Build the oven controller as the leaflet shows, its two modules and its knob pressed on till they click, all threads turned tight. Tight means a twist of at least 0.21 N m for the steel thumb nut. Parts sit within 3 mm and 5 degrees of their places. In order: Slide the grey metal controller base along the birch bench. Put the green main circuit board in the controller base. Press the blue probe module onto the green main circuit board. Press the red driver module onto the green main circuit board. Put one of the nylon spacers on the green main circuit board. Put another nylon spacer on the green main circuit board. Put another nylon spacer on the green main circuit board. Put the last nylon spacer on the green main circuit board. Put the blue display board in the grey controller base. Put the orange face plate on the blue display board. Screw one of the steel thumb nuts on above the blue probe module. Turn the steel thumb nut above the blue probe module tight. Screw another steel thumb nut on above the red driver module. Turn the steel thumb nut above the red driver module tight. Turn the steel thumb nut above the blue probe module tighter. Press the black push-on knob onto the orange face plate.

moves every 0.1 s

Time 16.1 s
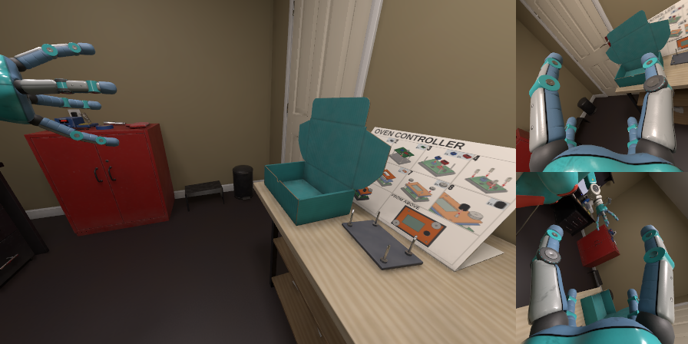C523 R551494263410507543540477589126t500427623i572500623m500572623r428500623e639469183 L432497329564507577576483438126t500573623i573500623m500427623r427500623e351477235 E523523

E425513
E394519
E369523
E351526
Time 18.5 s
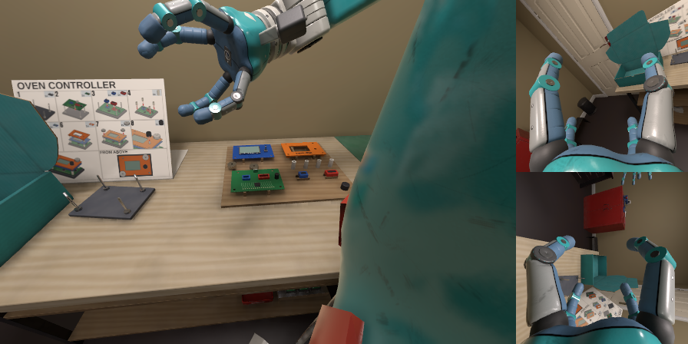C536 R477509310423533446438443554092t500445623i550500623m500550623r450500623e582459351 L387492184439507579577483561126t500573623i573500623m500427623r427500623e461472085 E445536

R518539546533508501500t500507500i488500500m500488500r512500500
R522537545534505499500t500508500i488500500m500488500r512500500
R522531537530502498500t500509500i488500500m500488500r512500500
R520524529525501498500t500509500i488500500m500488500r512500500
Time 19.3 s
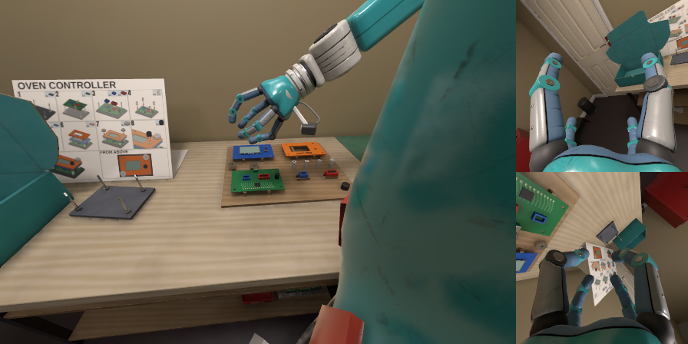C536 R494536341423563495437423491045t500469623i527500623m500527623r473500623e590455346 L387492184439507579577483561126t500573623i573500623m500427623r427500623e461472085 E445536

R487507504528490503500t500503499i491500498m500491498r509500498
R469498493521490506500t500505500i498500500m500498500r502500500
R456489485514490509500t500504499i496500498m500496498r504500498
R448483480508491510500t500500501i502500501m500502501r498500501
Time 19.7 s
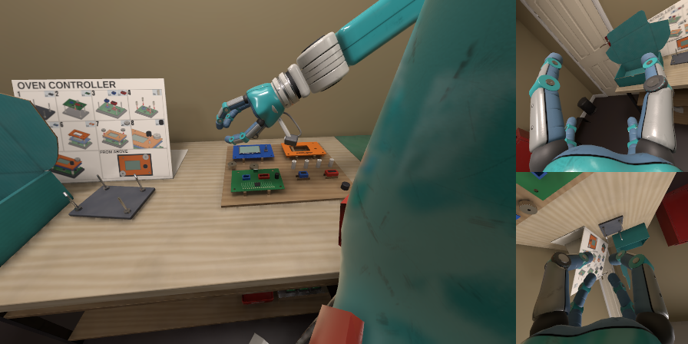C536 R482535339417556503448426458034t500475623i522500622m500522622r478500622e587468349 L387491184439507579577483561126t500573623i573500623m500427623r427500623e461472085 E445536

R443479478505492511500t500501500i499500500m500499500r501500500
R440477478504494510500t500505499i493500498m500493498r507500498
R439478479502496508500t500502500i502500500m500502500r498500500
R438480481501498505500r497500501
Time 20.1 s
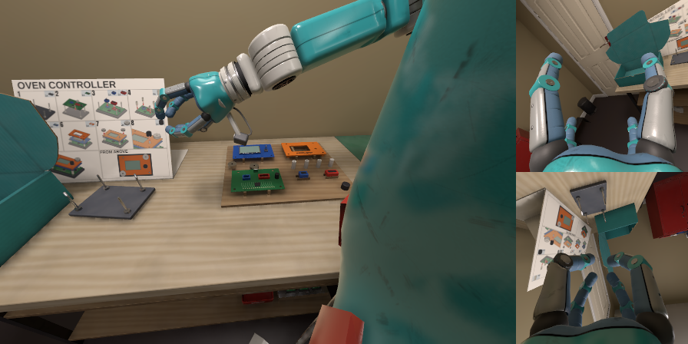C536 R456526330410544498463422449028t500478622i519500622m500519622r481500622e569482356 L387492184439507579577483561126t500573623i573500623m500427623r427500623e461472085 E445536

R436484484501501502500
R436496488502505496500
R438510491502508488500i501500501m500501501e421504496
R450529492502509479500
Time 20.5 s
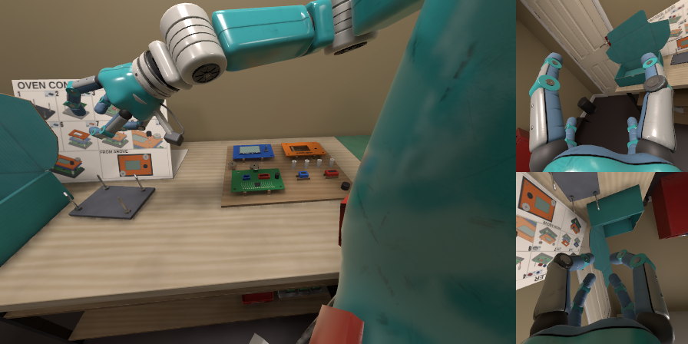C536 R432524325412546503459424449034t500477623i524500623m500524623r477500623e538488356 L387492184439507579577483561126t500573623i573500623m500427623r427500623e461472085 E445536

R464545492502509472500
R481553490502507468500
R496552488501503466500
R504544490499500469500
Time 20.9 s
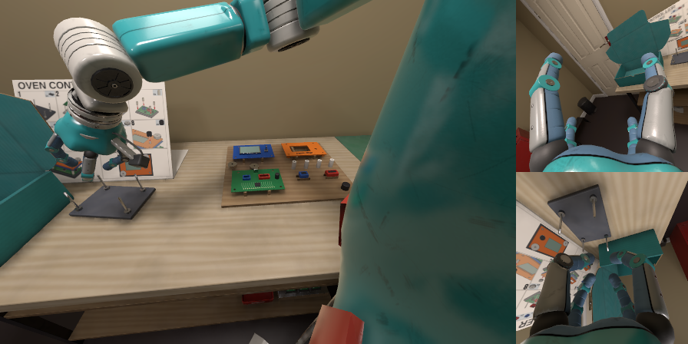C536 R419545321439578513426451453034t500477623i524500623m500524623r477500623e511487348 L387492184439507579577483561126t500573623i573500623m500427623r427500623e461472085 E445536

R507534495498499475500
R504523502499499485500
R498513507
R496505506
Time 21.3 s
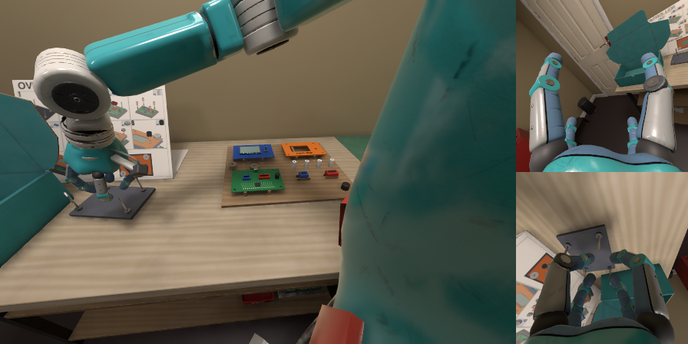C536 R421560321466593511415475453034t500477623i524500623m500524623r477500623e503488342 L387492184439507579577483561126t500573623i573500623m500427623r427500623e461472085 E445536

hold
hold
hold
R501499501
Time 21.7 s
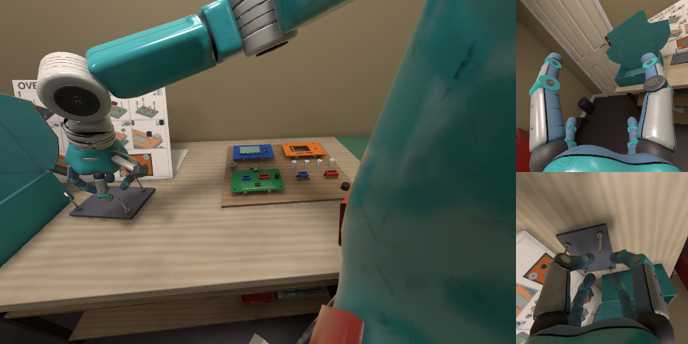C536 R420560321466593511416475453034t500477623i524500623m500524623r477500623e502488342 L387492184439507579577483561126t500573623i573500623m500427623r427500623e461472085 E445536

hold
hold
hold
hold
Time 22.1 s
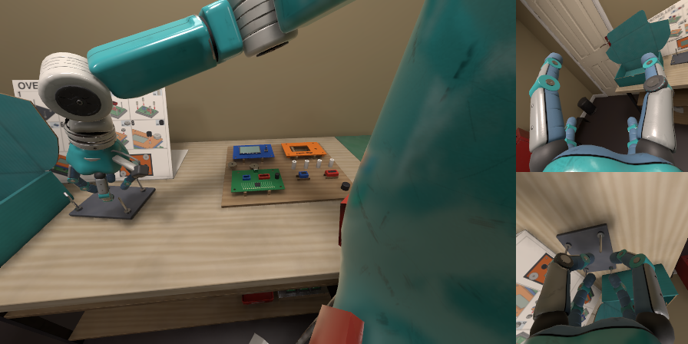C536 R420560322466593511416475453034t500477623i524500623m500524623r477500623e503489342 L387492184439507579577483561126t500573623i573500623m500427623r427500623e461472085 E445536

hold
R501497500
hold
hold
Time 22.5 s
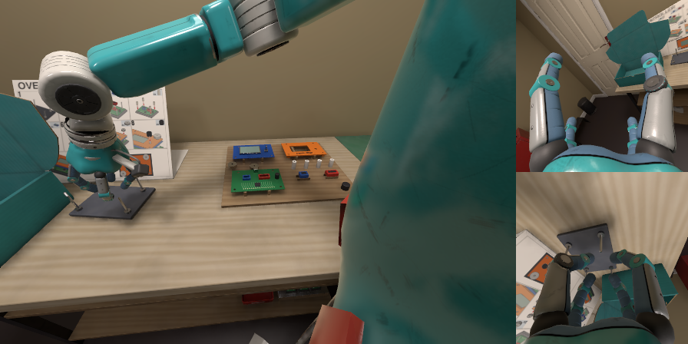C536 R421560322466593511415475453034t500477623i524500623m500524623r477500623e503488342 L387492184439507579577483561126t500573623i573500623m500427623r427500623e461472085 E445536

R500499499
hold
hold
R501501500
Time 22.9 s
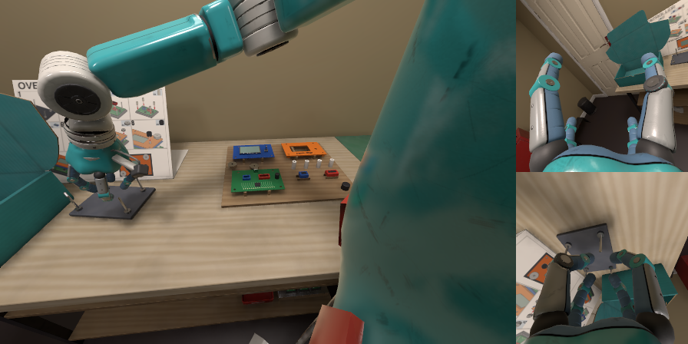C536 R421560321466593511416475453034t500477623i524500623m500524623r477500623e503488342 L387492184439507579577483561126t500573623i573500623m500427623r427500623e461472085 E445536

R502504500
R502509500500500499500
R502512500
R501517500
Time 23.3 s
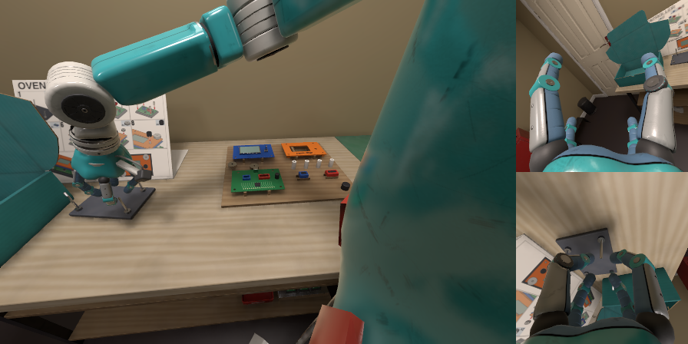C536 R421564322467594511415475453034t500477623i524500623m500524623r477500623e503490341 L387492184439507579577483561126t500573623i573500623m500427623r427500623e461472085 E445536

R501520500
R501520500
R500518500
R500511499
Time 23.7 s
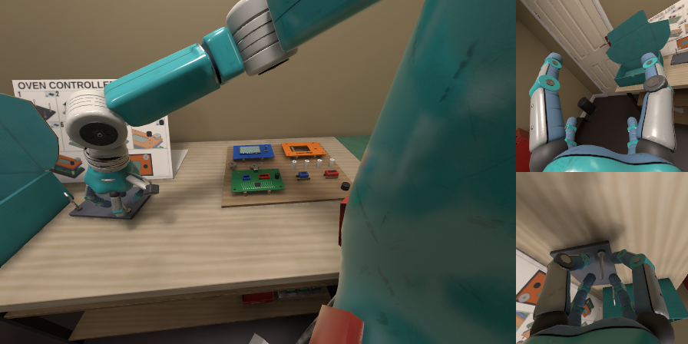C536 R421573322467594511415475453034t500477623i524500623m500524623r477500623e502496339 L387492184439507579577483561126t500573623i573500623m500427623r427500623e461472085 E445536

R500504499
hold
R501499500
Rt500502500i497500500m500497500r502500500
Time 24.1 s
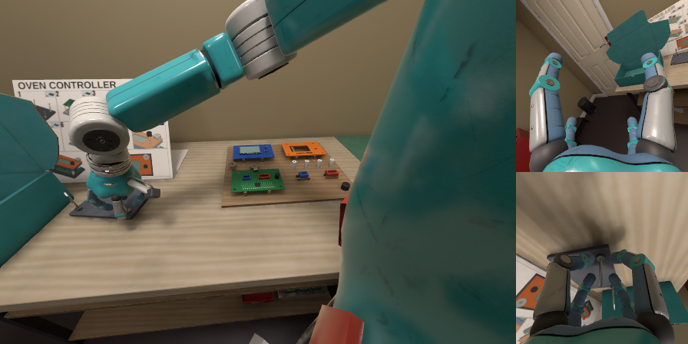C536 R421574322467594511415475453034t500477623i524500623m500524623r477500623e502496338 L387492184439507579577483561126t500573623i573500623m500427623r427500623e461472085 E445536

R501500500t500505500i494500500m500494500r505500500
R500502500
R500503500t500505500i494500500m500494500r505500500
Rt500505500i494500500m500494500r505500500
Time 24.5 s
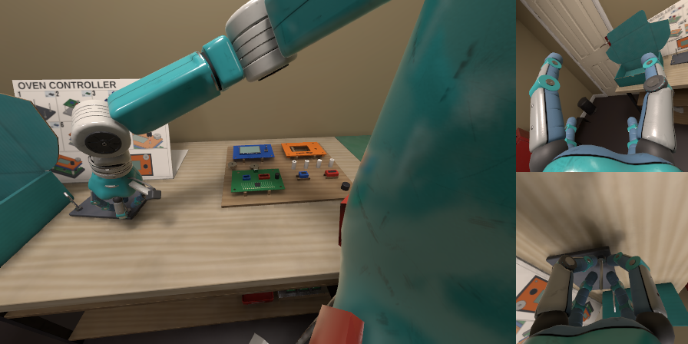C536 R421575322467594511415475453024t500482623i518500624m500518624r481500623e502497338 L387492184439507579577483561126t500573623i573500623m500427623r427500623e461472085 E445536

Rt500505500i494500500m500494500r505500500
Rt500505500i494500500m500494500r505500500
Rt500505500i494500499m500494499r505500500
Rt500505500i494500499m500494499r506500500
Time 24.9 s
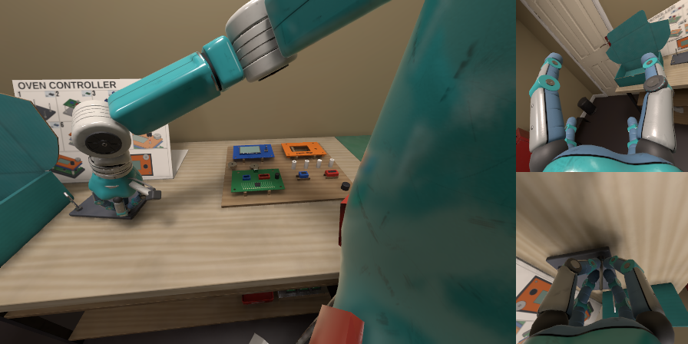C536 R421576322467594511415475453009t500489623i511500623m500511623r487500624e502497338 L387492184439507579577483561126t500573623i573500623m500427623r427500623e461472085 E445536

Rt500505500i494500500m500494500r506500500
R501498499t500505500i495500500m500495500r506500500
R506498496t500505500i494500500m500494500r503500499e502497503
R512499492t500502499i496500498m500496498r505500498e505497505
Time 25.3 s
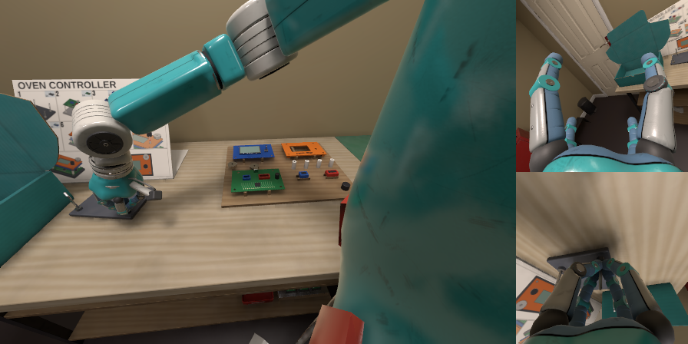C536 R423575321466593511415475453002t500493624i508500625m500508625r487500626e502497338 L387492184439507579577483561126t500573623i573500623m500427623r427500623e461472084 E445536

R519500487t500505496i490500494m500490494r513500493
R525499482t500509493i484500489m500484489r521500488
R527498481t500513493i480500488m500481488r520500488
R528499482t500512494m500482489
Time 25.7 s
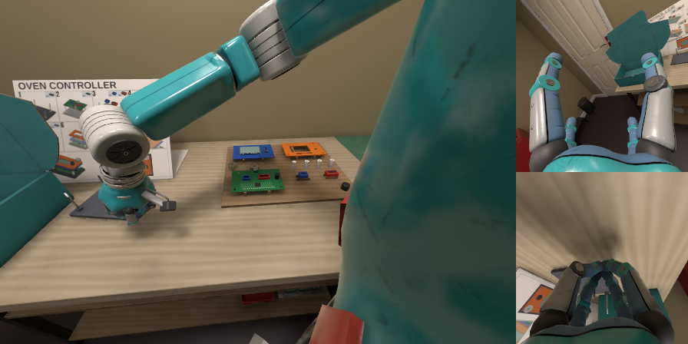C536 R433575313466593511415475453000t500494622i506500623m500506623r493500623e507497342 L387492184439507579577483561126t500573623i573500623m500427623r427500623e461472085 E445536

R528500482i481500489
R527499481
R526499481t500506496i488500493m500489494r511500494
R526499482t500503498i494500496m500494497r506500497
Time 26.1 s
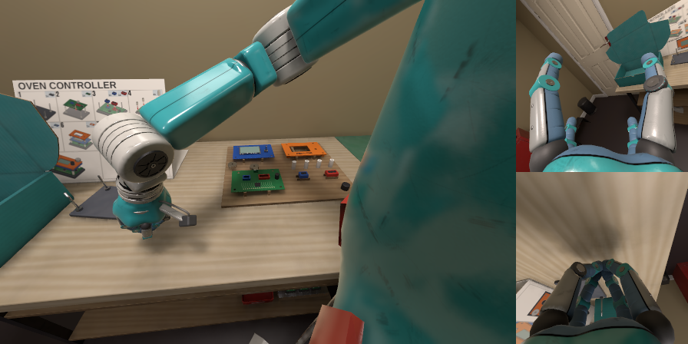C536 R444575305466593511415475453000t500494623i507500624m500506624r493500624e513499344 L387492184439507579577483561126t500573623i573500623m500427623r427500623e461472085 E445536

R522499486t500503498m500494497e507502503
R515499490t500503498
R508499494
R503499497m500494496
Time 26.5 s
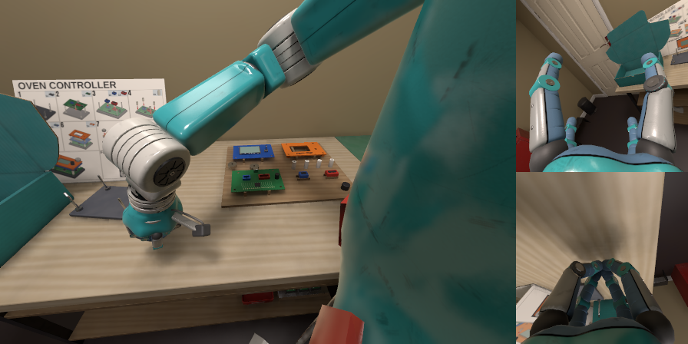C536 R450575302466593511415475453000t500493623i507500624m500506624r492500624e515500345 L387492184439507579577483561126t500573623i573500623m500427623r427500623e461472085 E445536

hold
hold
R500492500t500502498i495500497m500496497r505500497
R499483501t500495499i503500498m500503499r498500498
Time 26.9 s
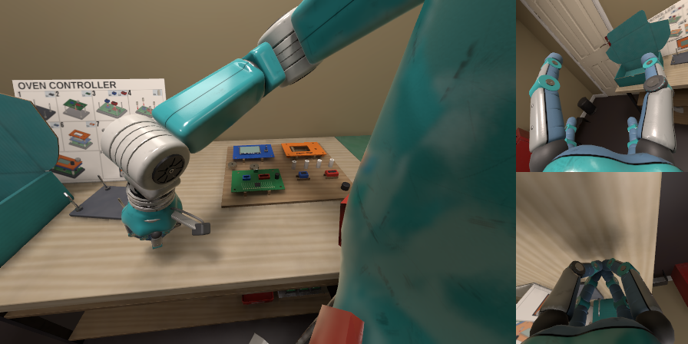C536 R450574302466594511415475453000t500493623i507500624m500507623r492500624e515500345 L387492184439507579577483561126t500573623i573500623m500427623r427500623e461472085 E445536

R493474504t500486500i513500499m500514500r488500499
R486470509t500483501i517500500m500518500r484500500
R475472516
R465478523499500500500
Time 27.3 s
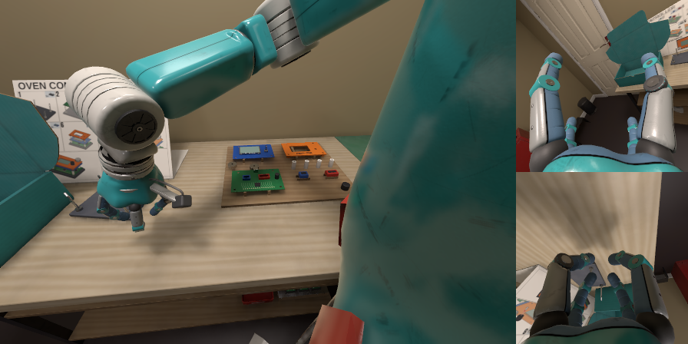C536 R442562307466594511415475453033t500476623i523500623m500523623r478500623e513493347 L387492184439507579577483561126t500573623i573500623m500427623r427500623e461472085 E445536

R459486525t500499500m500503500
R459492525i501500500
R464499523e483495491
R470504519i499500500m500499500
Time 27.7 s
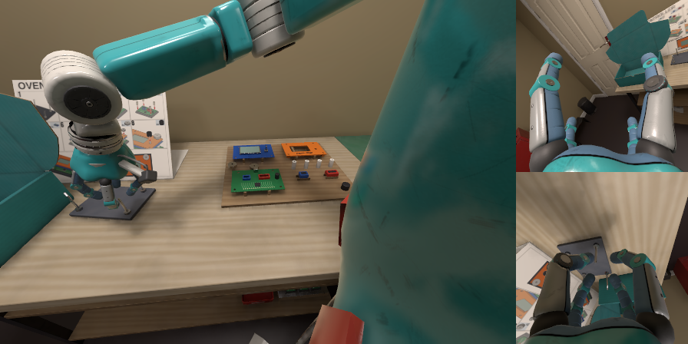C536 R425560318467594510415475453035t500476623i525500623m500524623r476500623e506489344 L387492184439507579577483561126t500573623i573500623m500427623r427500623e461472085 E445536

R480507513
R490508507r501500500
R497505503
hold
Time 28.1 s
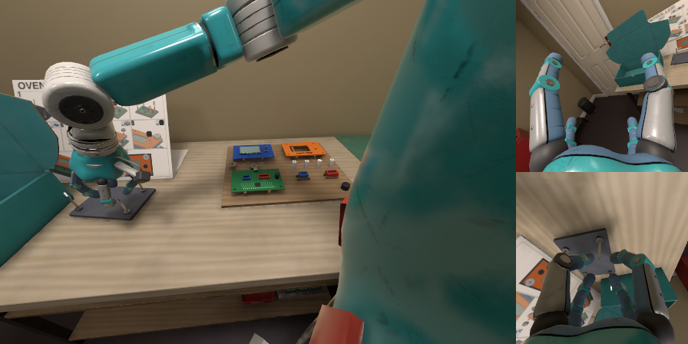C536 R421563320467594510415475453034t500476623i524500623m500524623r476500623e502490341 L387492184439507579577483561126t500573623i573500623m500427623r427500623e461472085 E445536

hold
hold
hold
R501502501501500501500
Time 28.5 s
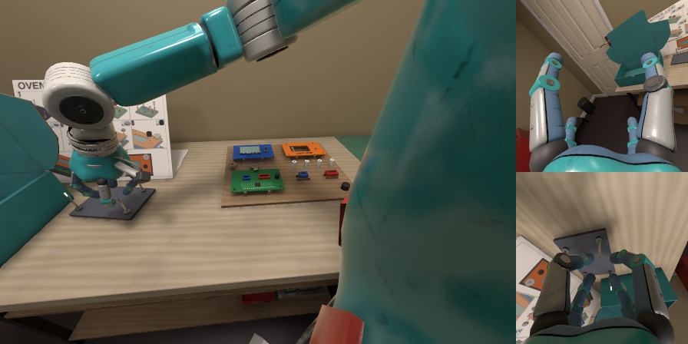C536 R421563320466594510415475453034t500476623i524500623m500524623r477500623e502490341 L387492184439507579577483561126t500573623i573500623m500427623r427500623e461472085 E445536

R501505501
R502509501
R501513501
R501517501
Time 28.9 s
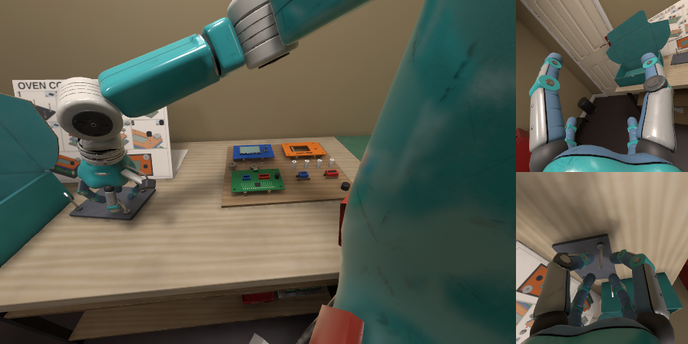C536 R421569321466593511416475453034t500476623i524500623m500524623r477500623e503493341 L387492184439507579577483561126t500573623i573500623m500427623r427500623e461472085 E445536

R500518500
R500516500
R500512500
R501506500
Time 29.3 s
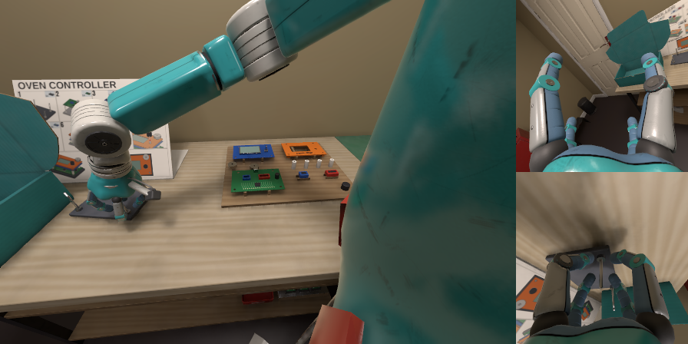C536 R421575321466593511416475453034t500476623i524500623m500524623r477500623e502497338 L387492184439507579577483561126t500573623i573500623m500427623r427500623e461472085 E445536

hold
hold
hold
Rt500505500i495500500m500496501r506500500
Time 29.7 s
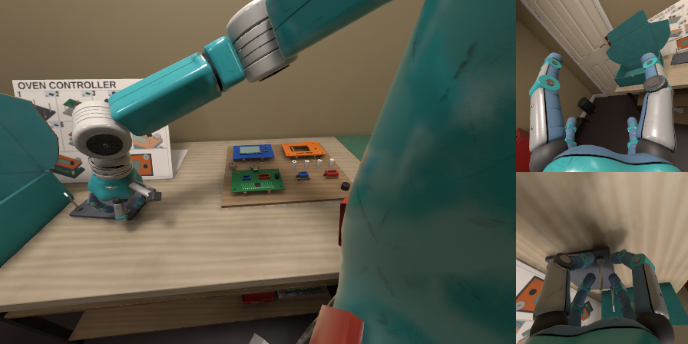C536 R421576321466593511416475453034t500476623i524500623m500523623r477500623e502497338 L387492184439507579577483561126t500573623i573500623m500427623r427500623e461472085 E445536

hold
Rt500505500i495500500m500495500r506500500
Rt500505500i495500500m500494500r506500500
R500499500t500505500i495500500m500494500r506500500
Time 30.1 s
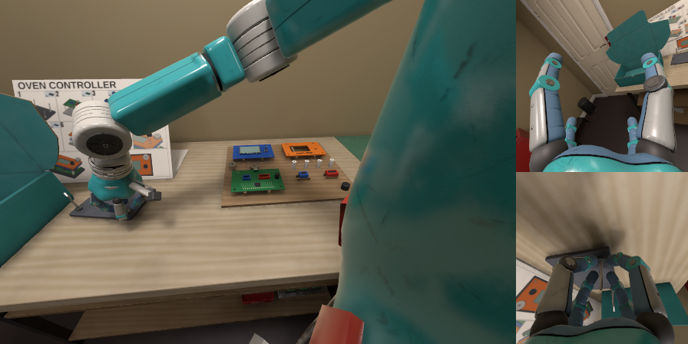C536 R421575321466593511416475453023t500482623i518500623m500519623r483500624e502497338 L387492184439507579577483561126t500573623i573500623m500427623r427500623e461472085 E445536

Rt500505500i495500500m500494500r506500500
Rt500505500i494500500m500494500r506500500
Rt500505500i494500500m500494500r506500500
Rt500505500i494500500m500494500r507500500
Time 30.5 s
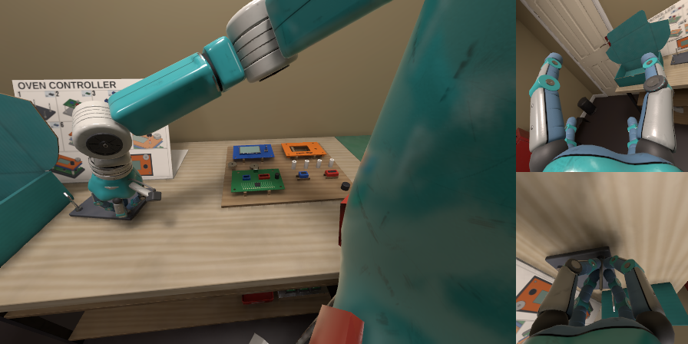C536 R421576321466593511416475453009t500489623i511500624m500511624r490500624e502497338 L387492184439507579577483561126t500573623i573500623m500427623r427500623e461472085 E445536

Rt500505500i494500499m500493499r507500499
Rt500505500i494500500m500493499r502500499
Rt500502500i494500500m500494499
Rt500506497i492500496m500491495r511500494
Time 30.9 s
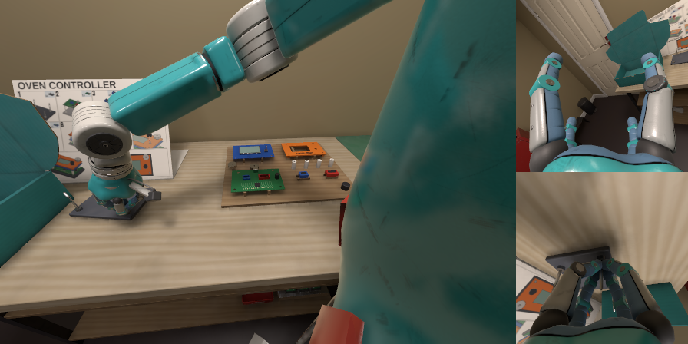C536 R421575321466593511416475453002t500492624i507500625m500507625r491500625e502497338 L387492184439507579577483561126t500573623i573500623m500427623r427500623e461472085 E445536

Rt500515490i479500484m500478484r526500483
Rt500520486i474500478m500472477r533500476
Ri476500480
Ri478500483r532500476
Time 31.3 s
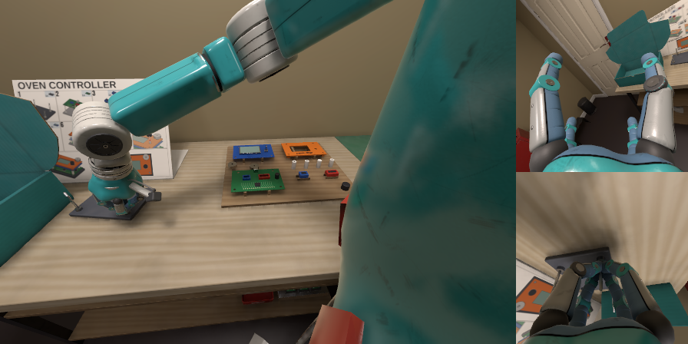C536 R421576321466593511416475453000t500494623i504500622m500506623r492500625e502498338 L387492184439507579577483561126t500573623i573500623m500427623r427500623e461472085 E445536

Rr532500475
hold
hold
hold
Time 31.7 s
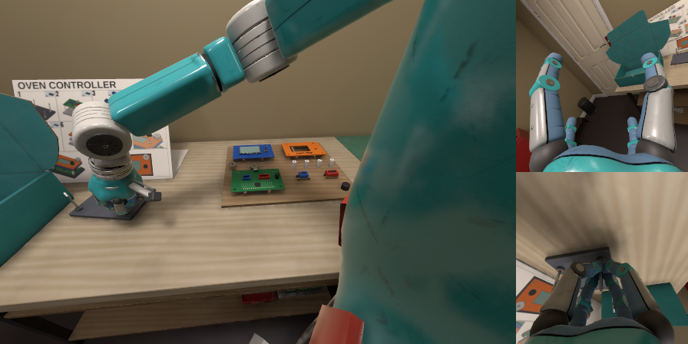C536 R421576321466593511416475453000t500494623i504500622m500506623r492500625e502497338 L387492184439507579577483561126t500573623i573500623m500427623r427500623e461472085 E445536

hold
R500497500i479500484m499474479r532500474
hold
hold
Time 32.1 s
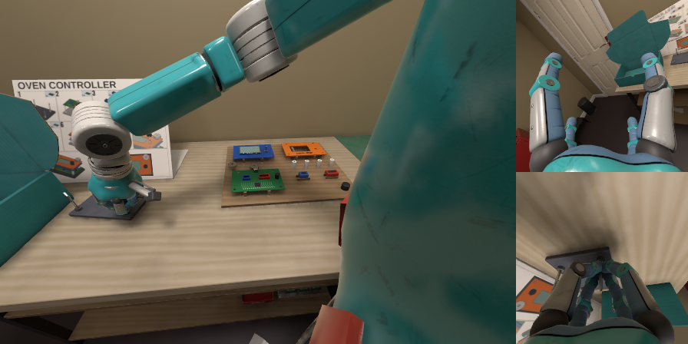C536 R421576321466593511415475453000t500494623i504500622m500506623r492500625e502497338 L387492184439507579577483561126t500573623i573500623m500427623r427500623e461472085 E445536

hold
R501498499i480500485m499474479
R503498498m499474479
R505498497t499518487m498474479
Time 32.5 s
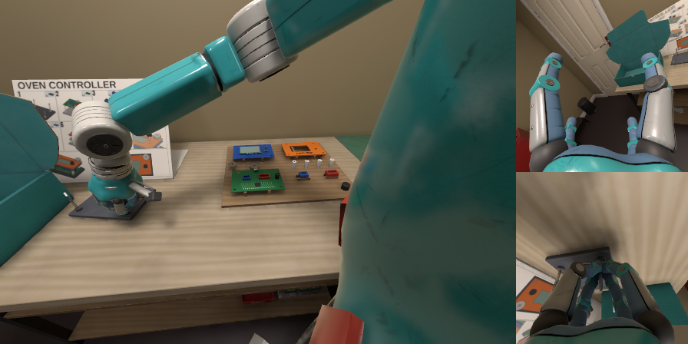C536 R422576321466593511416475453000t500494623i504500622m500506623r492500625e503497338 L387492184439507579577483561126t500573623i573500623m500427623r427500623e461472084 E445536

R507498496t499518487m498474479r533501473
R508498494t499518487m498474479
R509498493i480501486m498473479r533501473
R509498493t499517488i480501486m498473479r533501473
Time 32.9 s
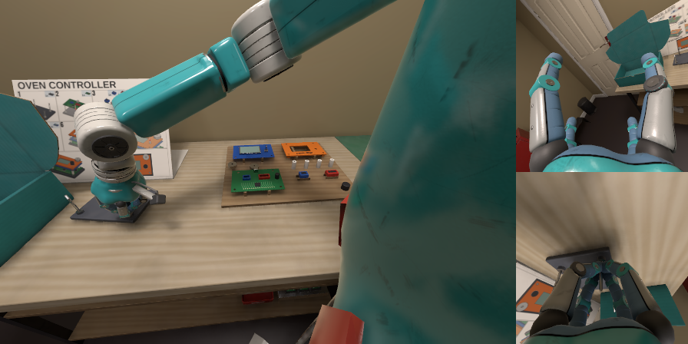C536 R425575319466593511416475453000t500495622i504500622m500506623r492500625e504498339 L387492184439507579577483561126t500573623i573500623m500427623r427500623e461472085 E445536

R509498494t499517488i480501486m498473479r533501473
R507498495t499517488i480501486m498473479r533501473
R505498497t499517488i480501486m498473479r533501473
R503498498t499517488i481501486m498473478r533501472
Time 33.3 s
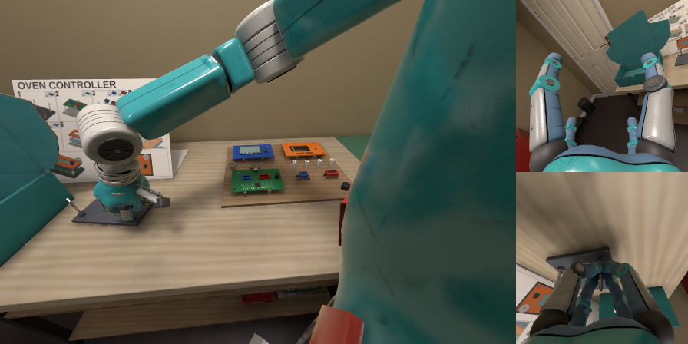C536 R427576317466593511416475453000t500495622i504500622m500506623r492500625e506498340 L387492184439507579577483561126t500573623i573500623m500427623r427500623e461472085 E445536

Rt499517488i481501486m498473478r533501472
Rt499517487i481501486m497473478r533501472
Rt499517487i481501486m497473478r533501472
Rt499517487i481501486m497473478r533501472
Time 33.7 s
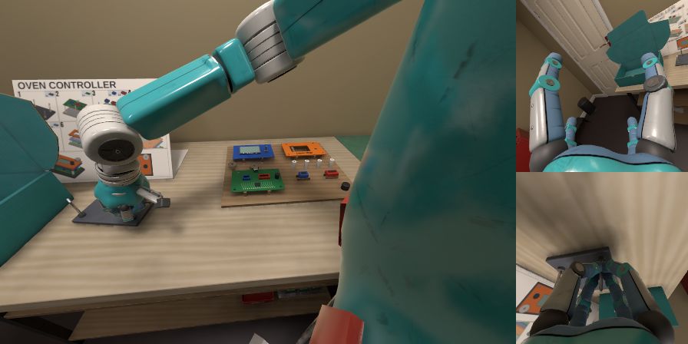C536 R427576317466593511416475453000t500495622i505500622m500506623r493500624e506498340 L387492184439507579577483561126t500573623i573500623m500427623r427500623e461472085 E445536

Rt499517488i481501486m497473478r533501472
R501497499t499517488i481501487m497473479r533501472
R506497496t499517488i481501487m497473479r533501472e502497503
R512498492t499517488i481502487m497473479r533501472e505496505
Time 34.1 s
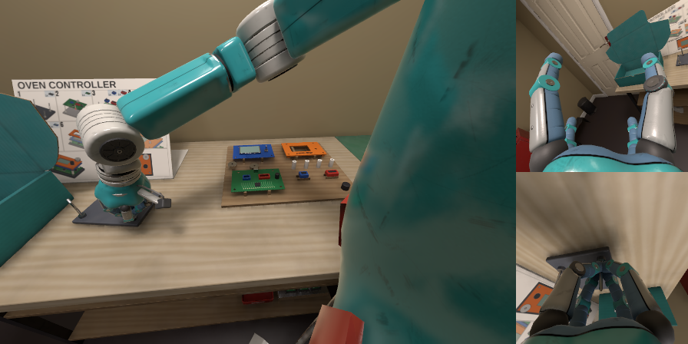C536 R429575316466593511416475453000t500494622i504500622m500506623r493500624e506498341 L387492184439507579577483561126t500573623i573500623m500427623r427500623e461472084 E445536

R517498488t499517488i482502487m497473478r534501471e508500505
R519498487t499517488i482502487m497473478r534501471
R520498487t499517488i482502487m497473478r534501471
R520498486t499517488i482502487m497473478r534501470
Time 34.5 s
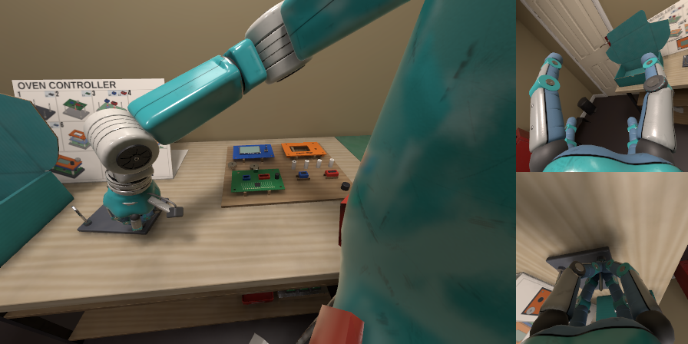C536 R437576310466593511416474453000t500494622i505500622m500506623r493500624e510498343 L387492184439507579577483561126t500573623i573500623m500427623r427500623e461472084 E445536

R520498486t499517488i482502488m497473478r534501470
R520498486t499517488i482502488m497473478r534501470
R520498486t499517488i482502488m497473478r534501470
R519498486t499517488i482502488m497473478r534501470
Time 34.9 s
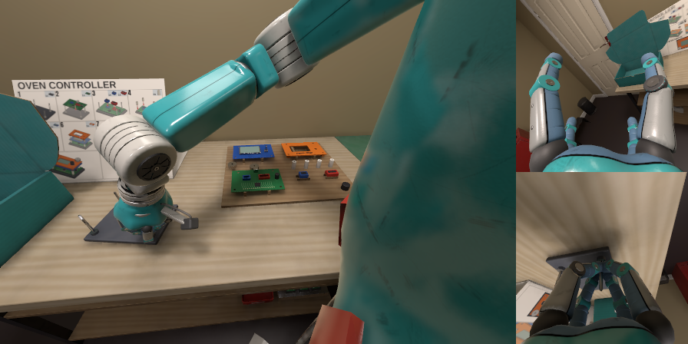C536 R445576305466593511416475453000t500494622i505500622m500506623r493500624e513500344 L387492184439507579577483561126t500573623i573500623m500427623r427500623e461472085 E445536

R516498489t499517488i482502488m497473478r534501470
R513498491t499517488i482502488m497473478r534502470
R508498495t499517488i483502488m497473478r535502469
Rt499517488i483502488m497473478r535502469
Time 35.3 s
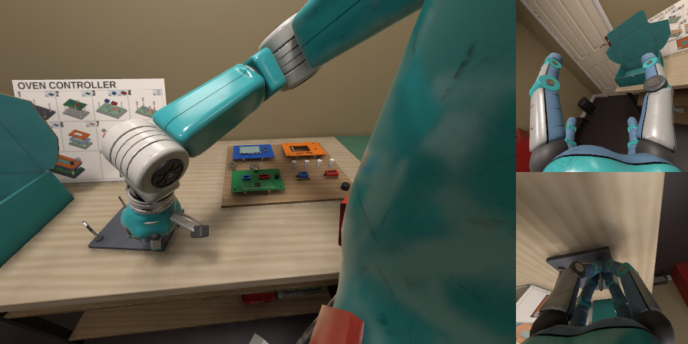C536 R449576302466593511416474453000t500494622i505500622m500506623r493500624e516502344 L387492184439507579577483561126t500573623i573500623m500427623r427500623e461472085 E445536

Rt499517488i483502489m497473478r535502469
Rt499517488i483502489m497473478r535502469
Rt499517488i483502489m497473478r535502469
Rt499517488i483502489m497473478r535502469
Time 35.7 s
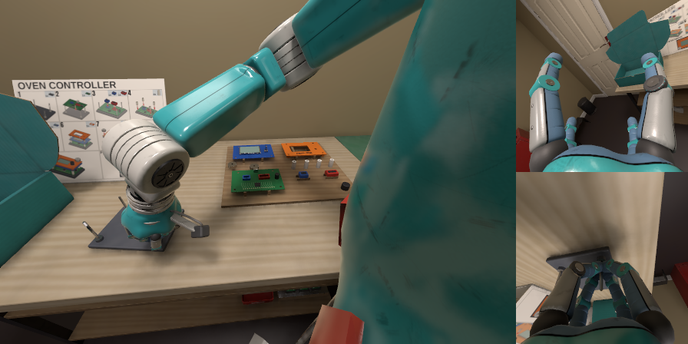C536 R449576301466593511416475453000t500494622i505500622m500506623r493500624e516502344 L387492184439507579577483561126t500573623i573500623m500427623r427500623e461472085 E445536

Rt499513491i487502492m498478484r528501478
Rt500505497i495501497m499492495r511501494
Rt500499500i501500500m500501500r499500500
Rt500498500i502500500m500502500r498500500
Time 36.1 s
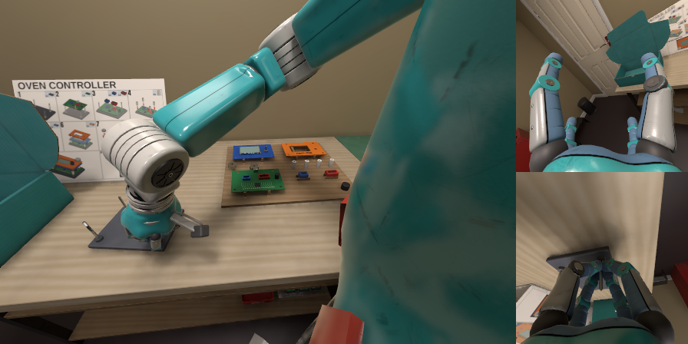C536 R449575302466593511416475453002t500492623i507500623m500507624r491500625e515502344 L387492184439507579577483561126t500573623i573500623m500427623r427500623e461472085 E445536

Rt500497500i503500500m500503500r497500500
Rt500497499i504500499m500504499r497500499
Rt500488500i512500500m500513499r487500498
Rt500487501i515500501m500515500r486500499
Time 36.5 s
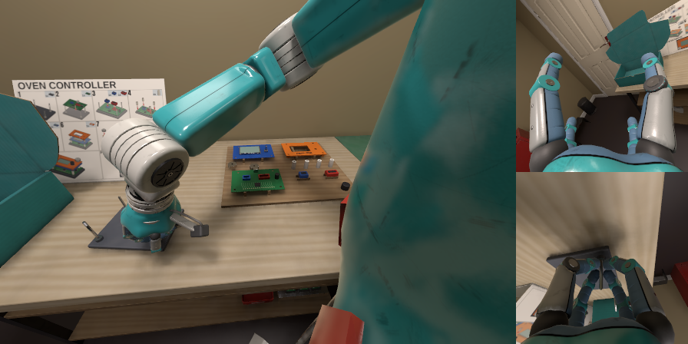C536 R449575302465593511416474453017t500484622i514500622m500515623r484500623e515502344 L387492184439507579577483561126t500573623i573500623m500427623r427500623e461472085 E445536

hold
Rr494500500
Rt500498500r498500500
Rm500501500
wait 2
